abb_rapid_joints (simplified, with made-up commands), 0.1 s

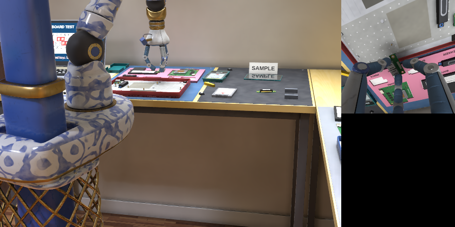R joints 19 32 31 101 -20 53 -36, 523 36 869, 0 0 -100, 56 83 0, 32, tips 0 -25 147, 16 10 144, -23 14 147. Torso joints 461. Base. Camera -1002 -907 1261, 82 48 -31, 50 -87 -3
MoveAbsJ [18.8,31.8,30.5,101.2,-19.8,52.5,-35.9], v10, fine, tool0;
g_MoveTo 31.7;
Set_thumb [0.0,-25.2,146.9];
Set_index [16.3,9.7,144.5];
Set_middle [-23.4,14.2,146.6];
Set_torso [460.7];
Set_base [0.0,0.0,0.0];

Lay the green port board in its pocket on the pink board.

MoveAbsJ [16.3,32.8,25.9,97.9,-17.9,53.1,-23.3], v200, fine, tool0;
g_MoveTo 17.1;
Set_thumb [0.0,-20.2,144.8];
Set_index [16.4,9.9,144.4];
Set_middle [-19.3,8.6,144.7];
Set_base [0.1,-0.1,0.0];
